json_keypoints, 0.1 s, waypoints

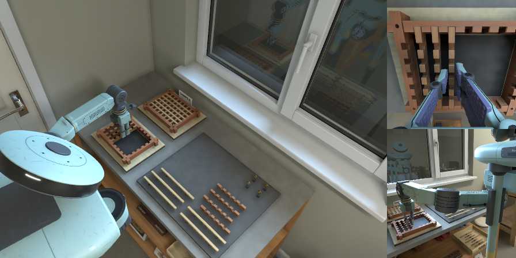R 504 474 52, 0 0 -100, 14 -99 0, 15. Base. Camera 141 -542 1250, 41 52 -75, 81 -58 4
{"arm": {"points": [503.0, 473.9, 172.1, 501.2, 491.2, 52.1, 505.9, 457.0, 52.0]}, "base": [0.0, 0.0, 0.000]}

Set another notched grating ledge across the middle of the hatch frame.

{"arm": {"points": [504.3, 471.3, 190.0, 501.6, 488.2, 70.0, 506.3, 454.0, 70.0]}, "base": [0.7, -0.2, 0.000]}
